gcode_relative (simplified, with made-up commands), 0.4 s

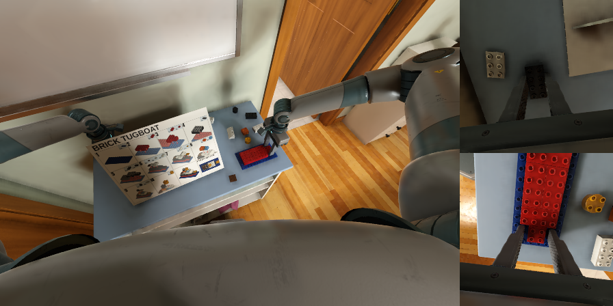R 517 -231 28, 0 0 -100, 96 29 0, 45. L 541 471 18, 0 0 -100, -95 -31 0, 30. Base. Head -5 61. Camera 121 -5 724, 49 -4 -87, -9 -100 0

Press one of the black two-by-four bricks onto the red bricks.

T1 G91 G1 X6.4 Y1.5 Z22.4 A0.0 B0.1 C2.0 S45.3
T2 G91 G1 X1.1 Y-3.0 Z31.2 A-0.1 B-0.1 C0.0 S0.0
